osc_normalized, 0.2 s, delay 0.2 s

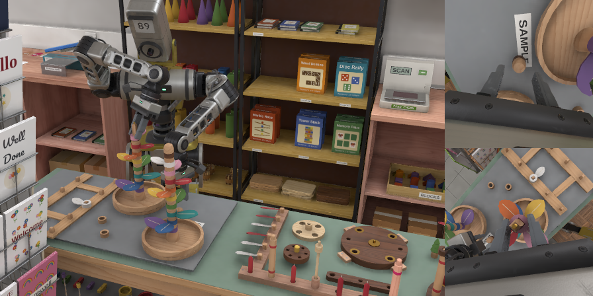R 467 -30 1131, 28 -38 -88, -81 -59 -1, 30. L 577 116 942, 0 0 -100, 79 -62 0, 50. Base. Camera 2018 259 1800, -91 0 -42, 0 100 0

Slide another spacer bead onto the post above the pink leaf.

[0.000, 0.000, 0.005, 0.000, 0.000, 0.000, 0.12, 0.000, 0.000, 0.000, 0.000, 0.000, 0.000, 0.09, 0.000, 0.000, 0.000]
